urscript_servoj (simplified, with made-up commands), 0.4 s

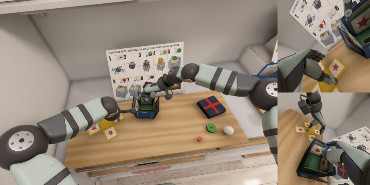R joints 108 11 67 71 34 -28 -66, 553 62 129, -20 12 -97, 51 86 0, 0, tips 28 65 80, 24 93 102, 5 33 53, -9 31 49. L joints 124 39 48 111 56 20 -10, 542 235 85, 1 0 -100, -97 -23 -1, 73, tips 13 3 105, 18 -81 105, 3 -82 105, -10 -83 102. Torso joints 687. Base. Camera 165 133 715, 61 -4 -79, -12 -99 -5
right: servoj([1.8891, 0.1924, 1.1702, 1.2457, 0.6001, -0.4944, -1.1515])
right: rq_move(255)
right: set_thumb([0.028, 0.065, 0.080])
right: set_index([0.024, 0.093, 0.102])
right: set_middle([0.005, 0.033, 0.053])
right: set_ring([-0.009, 0.031, 0.049])
left: servoj([2.1556, 0.6749, 0.8351, 1.9298, 0.9794, 0.3499, -0.1771])
left: rq_move(25)
left: set_thumb([0.013, 0.003, 0.105])
left: set_index([0.018, -0.081, 0.105])
left: set_middle([0.003, -0.082, 0.105])
left: set_ring([-0.010, -0.083, 0.102])
set_torso([0.687])
set_base([0.000, 0.000, 0.0000])

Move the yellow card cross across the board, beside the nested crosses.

right: servoj([1.8904, 0.1936, 1.1714, 1.2491, 0.6005, -0.4929, -1.1501])
right: set_thumb([0.028, 0.065, 0.079])
right: set_middle([0.005, 0.034, 0.053])
left: servoj([2.0900, 0.5916, 0.8287, 1.8570, 1.0328, 0.3672, -0.0076])
left: rq_move(26)
left: set_thumb([0.013, 0.004, 0.105])
left: set_index([0.018, -0.082, 0.105])
